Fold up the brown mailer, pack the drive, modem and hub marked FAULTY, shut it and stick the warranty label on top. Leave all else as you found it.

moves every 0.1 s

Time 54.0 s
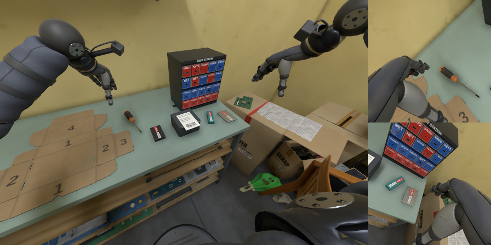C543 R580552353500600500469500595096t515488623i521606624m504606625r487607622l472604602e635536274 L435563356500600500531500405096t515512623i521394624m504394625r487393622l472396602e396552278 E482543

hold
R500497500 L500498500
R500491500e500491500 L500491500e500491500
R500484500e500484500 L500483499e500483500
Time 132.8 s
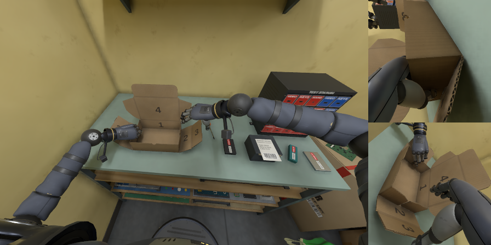C546 R518603346488594532404481522096t515488623i521606624m504606625r488607622l473602604e617559290 L440636360509565575400509503000t515459623i517448625m506455563r490457556l478459551e393613252 E507546

hold
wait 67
R503501501t500502501i500497501m500499500r500499500l500499501
R518506503500501502500t500515502i500488501m500491500r500491500l500492504e513500488
R535511505499501503500t500517501i500486501m500488500r500488500l500491504
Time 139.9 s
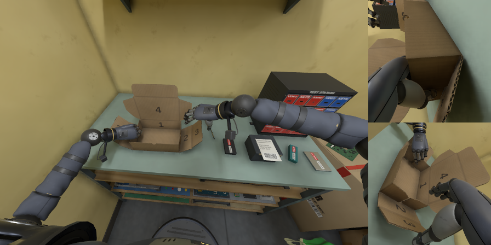C546 R521604346488594532405480522094t515492624i521600626m504604625r488604622l472600605e619559288 L440635360509565575401510503000t515459623i517448625m506455563r490457556l478459551e393613252 E507546

R544513506499501504500i500489500m500488500r500489500l500492504
R543514506500502505500t500509500i500489500m500488500r500489500l500493503
R534520505500502506500t500507500i500489500m500488500r500489500l500490502
R523527504500501507500t500507500i500496500m500488500r500489500l500493501
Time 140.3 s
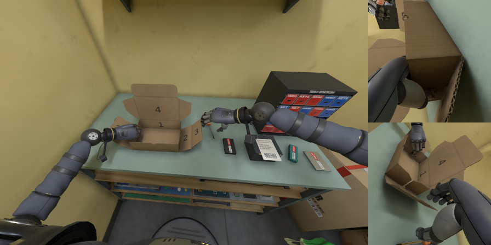C546 R539611348480593532407472525058t515510624i521582626m504585625r488586622l473586610e628564277 L440635360509565575400509503000t515459623i517448625m506455563r490457556l478459551e393613252 E507546

R510536503501500510500i500496500m500495500r500496500l500496500
R499540502501500511500t500499500i501500500m500500499r500496500l500497500
R489529502500500507500t501508499i500494499m500499499e493522500
R484512502t500502500i500498500m500498500
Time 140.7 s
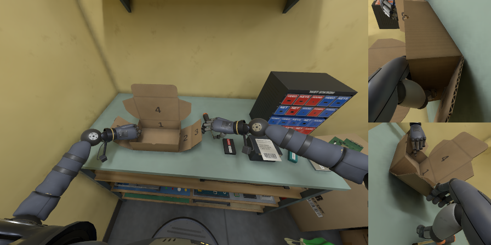C546 R538624349469589532412460525053t515513624i521580625m504582625r488581622l473582610e628577273 L440635360509565575400509503000t515459623i517448625m506455563r490457556l478459551e393613252 E507546

R487503501t500509499i500495499m500497500
R494501500t500498500i500501500m500499500
Rm500500501
hold
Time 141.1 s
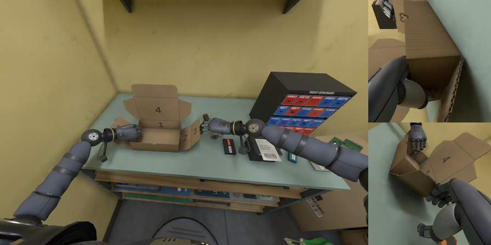C546 R535625349469589532411461524049t515515624i521579625m504579625r488580622l472582610e627577275 L440636360509565575400509503000t515459623i517448625m506455563r490457556l478459551e393613252 E507546

hold
hold
R496499501
R492497502m500500499
R483489503500499504500
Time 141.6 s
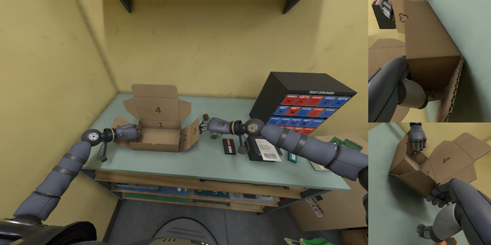C546 R534625349469589532411461525050t515514624i521579625m504579625r488580622l473582610e626576276 L440636360509565575400509503000t515459623i517448625m506455563r490457556l478459551e393613252 E507546

R474482505500497508500
R468483507501496512500
R466487508501495514500
R465492508502495511500e478522513
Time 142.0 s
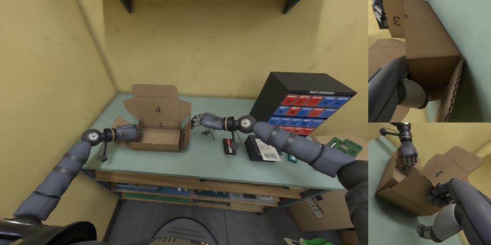C546 R521617351453583531418447519049t515514624i521579625m504579625r488580622l473582610e620584279 L440636360509565575400509503000t515459623i517448625m506455563r490457556l478459551e393613252 E507546

R463494507502495505500m500501500
R461497507503495498500m500501501
R463501507503495495500
R473507506502496495500
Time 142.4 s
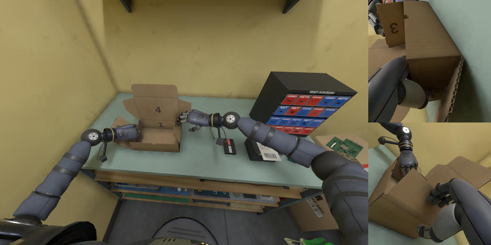C546 R507615354450581530418444512050t515514624i521578625m504580625r488580622l473582610e610585289 L440635360509565575400509503000t515459623i517448625m506455563r490457556l478459551e393613252 E507546

R484512503501498497500
R490515502501499498500i500503501
R492518502
R490518503501499498500
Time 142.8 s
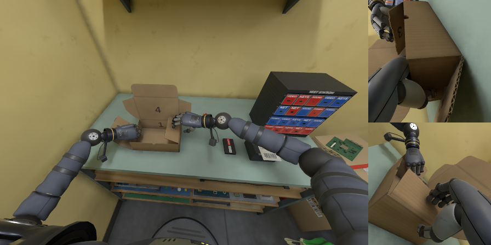C546 R499621355452582530415448508051t515514624i521581626m504580626r488580622l473582610e604587292 L440635361509565575400509503000t515459623i517448625m506455563r490457556l478459551e393613252 E507546

R488516503501498498500e488503506
R491510502500499498500e492499505
Ri501499500
hold
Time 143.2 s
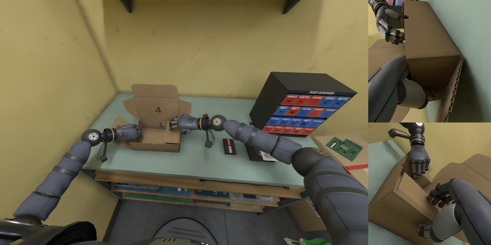C546 R496625355453583530414449506051t515514624i521581626m504580626r488580622l473582610e601588293 L440636360509565575400509503000t515459623i517448625m506455563r490457556l478459551e393613252 E507546

hold
Ri501498499
hold
R499504502500499496500t500505501i500492500m500494500r500495500l500496500
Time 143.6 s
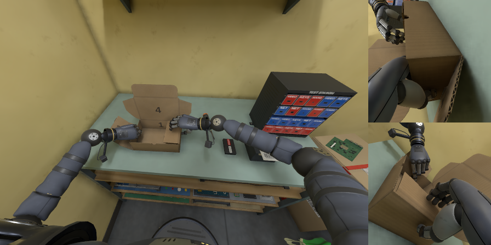C546 R496625355453583530414449507051t515514624i521581625m504580626r488580622l473582610e601588293 L440636360509565575401509503000t515459623i517448625m506455563r490457556l478459551e393613252 E507546

R498509504500498489500t500505500i500489500
R498511506500498484500t500505500i499500500m500494499r500494500l500497500
R498512507499499482500t500507499i499497499m500498499r500495500l500495500
R498513506499500482500e482467520
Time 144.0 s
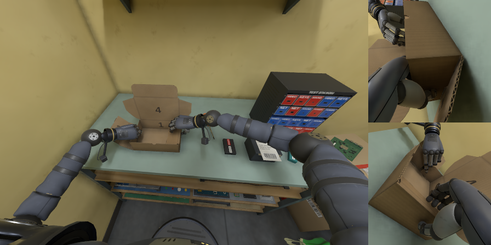C546 R496630357473592528405471504040t515521624i521577625m504574625r488573622l472575610e597579300 L440636361509565575400509503000t515459623i517448625m506455563r490457556l478459551e393613252 E507546

R499515506499501482500i500497500e480469518
R499515506499501483500t500504500i500496500m500497500r500497500l500497500e478476515
R499516506499500484500e478484511
R500514505499500488500t500504500i500496500m500497500r500497500l500497500e481491508
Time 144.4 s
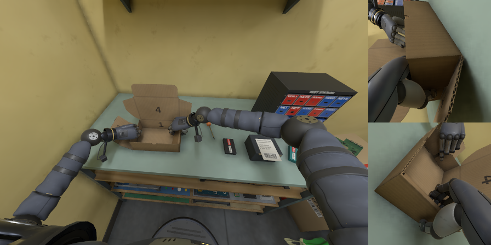C546 R497636359496596528400494505033t515524624i521574625m504572625r488570622l472572610e588568306 L440635360509565575400509503000t515459623i517448625m506455563r490457556l478459551e393613252 E507546

R502512504500500493500t500504499i500496500m500497500r500498500l500497500e489496504
R502508502500500497500t500505499i500496500m500496500r500498500
R501504501t500506499i500495500m500496500r500497500l500498500
Rt500506499i500495499m500496500l500498500
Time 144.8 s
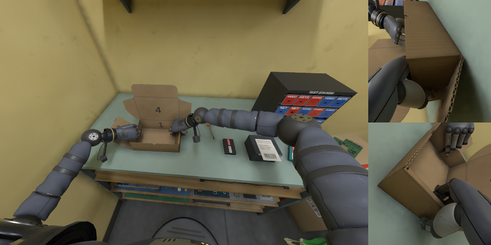C546 R498639360500596528400498505027t515528623i521571625m504569625r488567622l472569610e585567307 L440636360509565575400509503000t515459623i517448625m506455563r490457556l478459551e393613252 E507546

Rt501508498i500494499m500496499r500497499l500498500
Rm500495499l500498500
R501502501t501510498i500494499
R502503500t501512497i500493499m500495499l500499500
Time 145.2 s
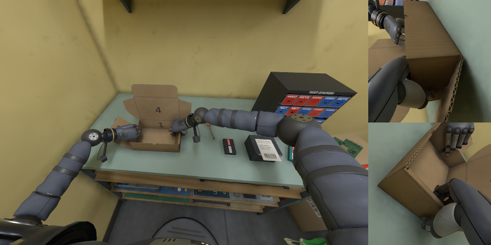C546 R498639360500596528400498505025t515529623i521569625m504568625r488566622l472567610e585567307 L440636360509565575401509503000t515459623i517448625m506455563r490457556l478459551e393613252 E507546

Rt501513497i500492499m500494499l500499500 Li511545467
R503503501t501514496i500491498l500498500
R503503501t502515496i500491498m501493498r500498499
R504503500i500490498 Lt508467482i512545466
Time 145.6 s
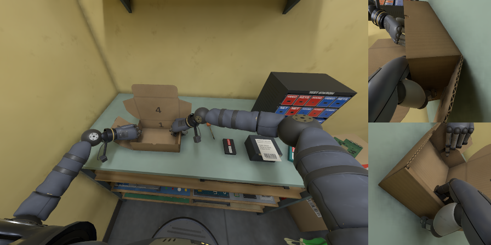C546 R499639360499596528400498505023t515531623i521569625m504568625r488566621l472565610e586568307 L440636360509565575401509503000t515459623i517448625m506455563r490457556l478459551e393613252 E507546

R504503500t502516495i500489497m500492498
R505503501
R505503501t502517494i500487496m500491497
R506503501 L501509500
